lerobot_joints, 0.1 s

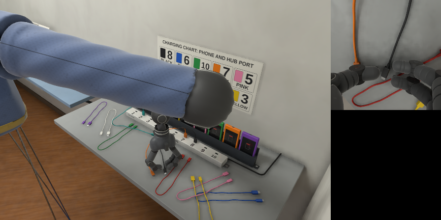R joints 75 57 -109 113 -70 -22 166, 561 -397 866, -4 -12 -99, 93 -36 1, 19, tips 0 -22 159, 15 20 160, -15 20 160. Torso joints 910. Base. Camera 38 -950 1661, 58 61 -54, 73 -69 1
{"j1.pos": 74.7, "j2.pos": 57.2, "j3.pos": -109.0, "j4.pos": 112.5, "j5.pos": -70.0, "j6.pos": -22.1, "j7.pos": 165.8, "grip.pos": 13, "thumb_x.pos": 0.0, "thumb_y.pos": -21.7, "thumb_z.pos": 158.6, "index_x.pos": 15.2, "index_y.pos": 20.1, "index_z.pos": 160.3, "middle_x.pos": -15.2, "middle_y.pos": 20.1, "middle_z.pos": 160.2, "t1.pos": 910.2, "forward.pos": 0.0, "left.pos": 0.0, "turn_left.pos": 0.0}

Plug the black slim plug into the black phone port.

{"j1.pos": 74.6, "j2.pos": 57.1, "j3.pos": -109.1, "j4.pos": 112.4, "j5.pos": -69.9, "j6.pos": -22.2, "j7.pos": 165.7, "grip.pos": 13, "thumb_x.pos": 0.0, "thumb_y.pos": -21.9, "thumb_z.pos": 158.6, "index_x.pos": 15.2, "index_y.pos": 19.7, "index_z.pos": 160.5, "middle_x.pos": -15.2, "middle_y.pos": 19.9, "middle_z.pos": 160.6, "t1.pos": 910.1, "forward.pos": 0.0, "left.pos": -0.1, "turn_left.pos": 0.0}
